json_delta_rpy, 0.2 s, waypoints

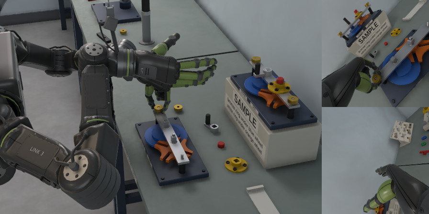R 489 -225 483, 90 44 4, 43 -88 -21, 96, tips 15 -12 123, 21 106 124, 4 106 125, -13 107 122, -28 104 102. L 509 167 82, 0 0 -100, -97 26 0, 6, tips 2 -31 124, 29 -59 125, 7 -45 70, -10 -41 62, -22 -41 56. Base. Camera 143 -1241 1027, 22 81 -54, 96 -26 -1

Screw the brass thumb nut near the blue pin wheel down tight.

{"right": {"position": {"x": 0.6, "y": 0.2, "z": -0.2}}, "left": {"position": {"x": 1.2, "y": 0.4, "z": -0.3}, "rotation": {"roll": -0.1, "pitch": -0.2, "yaw": 0.0}, "grip": 0.11, "thumb": {"thumb_x": -2.8, "thumb_y": 4.2, "thumb_z": 0.2}, "index": {"index_x": 1.9, "index_y": -5.3, "index_z": 0.1}, "middle": {"middle_x": 0.0, "middle_y": 0.0, "middle_z": 0.1}, "ring": {"ring_x": -0.1, "ring_y": 0.1, "ring_z": -0.8}, "little": {"little_x": 0.6, "little_y": -0.1, "little_z": -0.9}}, "base": {"forward": 0.1, "left": 0.0, "turn_left": 0.0}}
